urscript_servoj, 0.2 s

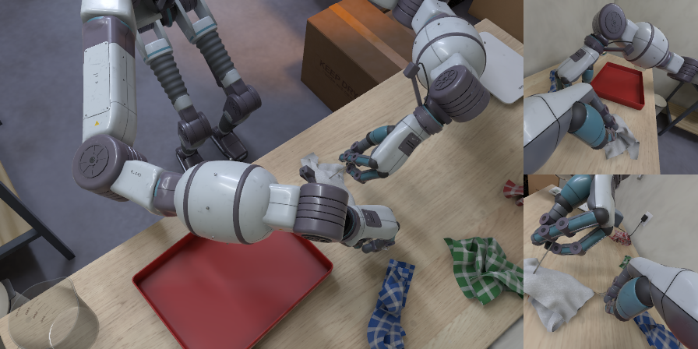R joints 113 33 -62 76 89 -73 -26, 901 -94 904, 1 1 -100, 44 90 1, 0, tips 20 51 153, 30 65 155, 6 65 154. L joints 111 32 -60 84 111 -79 10, 752 -11 957, -58 -30 -76, -57 81 12, 0, tips 20 -47 153, 30 -61 154, 6 -63 154. Torso joints 278. Base. Camera 1069 -467 1790, -41 29 -87, 58 82 0
servoj([1.9697, 0.5684, -1.0757, 1.3241, 1.5587, -1.2775, -0.4532]) # right
rq_move(255) # right
set_thumb([0.020, 0.051, 0.153]) # right
set_index([0.030, 0.065, 0.155]) # right
set_middle([0.006, 0.065, 0.154]) # right
servoj([1.9286, 0.5564, -1.0471, 1.4695, 1.9342, -1.3818, 0.1765]) # left
rq_move(255) # left
set_thumb([0.020, -0.047, 0.153]) # left
set_index([0.030, -0.061, 0.154]) # left
set_middle([0.006, -0.063, 0.154]) # left
set_torso([0.278])
set_base([0.000, 0.000, 0.0000])

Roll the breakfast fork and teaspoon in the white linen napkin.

set_thumb([0.021, 0.053, 0.152]) # right
set_index([0.030, 0.063, 0.154]) # right
servoj([1.9284, 0.5565, -1.0467, 1.4689, 1.9351, -1.3820, 0.1759]) # left
rq_move(254) # left
set_thumb([0.021, -0.050, 0.152]) # left
set_index([0.030, -0.063, 0.155]) # left
set_middle([0.005, -0.063, 0.154]) # left
set_base([0.000, 0.000, 0.0003])
